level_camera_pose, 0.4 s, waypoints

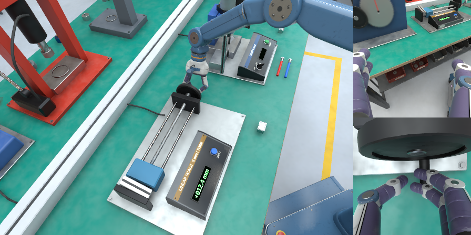R 8 735 659, -14 93 -33, -91 1 42, 5, tips 0 -15 145, 12 11 145, -12 4 142. L 172 549 -351, -58 40 71, 79 8 60, 126, tips 0 75 145, 12 -74 147, -12 -74 147. Camera 772, -8 81 58, 100 9 0
R502684415486593467409501542005t500500500i500500500m500500500 L543637162442540571579508560126t500500500i500500500m500500500

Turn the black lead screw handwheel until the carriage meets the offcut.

R495689418475593472410488542017i500506503m500519507 L544638161442540571580508560126
